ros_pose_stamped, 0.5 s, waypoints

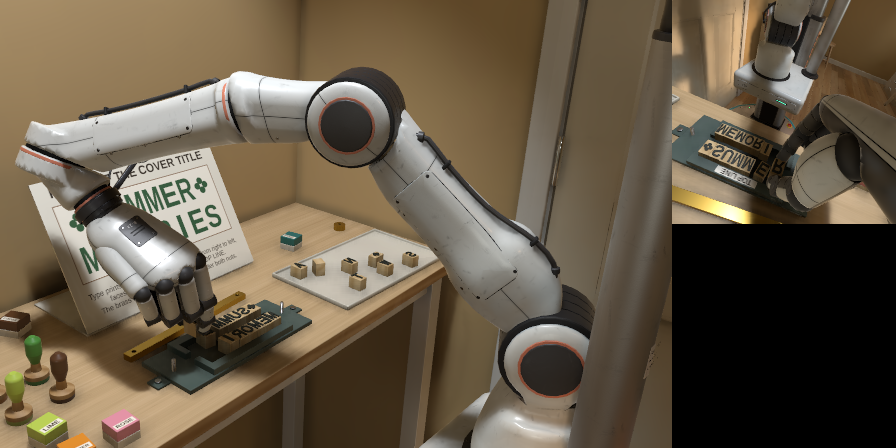R 509 189 62, -2 -31 -95, -100 -6 4, 10, tips 21 44 177, 22 86 178, 9 64 90, -14 60 80, -31 59 72. Base. Camera -209 731 571, 60 -71 -37, -75 -66 5
pose: {position: {x: 0.5091, y: 0.1886, z: 0.0615}, orientation: {x: 0.721, y: -0.676, z: 0.098, w: 0.121}}
gripper: {position: 0.0098}
thumb: {thumb_x: 0.0215, thumb_y: 0.0436, thumb_z: 0.1765}
index: {index_x: 0.0221, index_y: 0.0858, index_z: 0.1780}
middle: {middle_x: 0.0093, middle_y: 0.0636, middle_z: 0.0896}
ring: {ring_x: -0.0144, ring_y: 0.0600, ring_z: 0.0799}
little: {little_x: -0.0311, little_y: 0.0592, little_z: 0.0721}
base: {forward: 0.0000, left: 0.0000, turn_left: 0.000}

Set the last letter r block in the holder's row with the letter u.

pose: {position: {x: 0.5116, y: 0.1901, z: 0.0494}, orientation: {x: 0.713, y: -0.685, z: 0.094, w: 0.116}}
gripper: {position: 0.0000}
thumb: {thumb_x: 0.0224, thumb_y: 0.0549, thumb_z: 0.1737}
index: {index_x: 0.0237, index_y: 0.0767, index_z: 0.1754}
middle: {middle_x: 0.0093, middle_y: 0.0636, middle_z: 0.0895}
ring: {ring_x: -0.0147, ring_y: 0.0604, ring_z: 0.0798}
little: {little_x: -0.0305, little_y: 0.0592, little_z: 0.0720}
base: {forward: -0.0001, left: 0.0001, turn_left: 0.000}
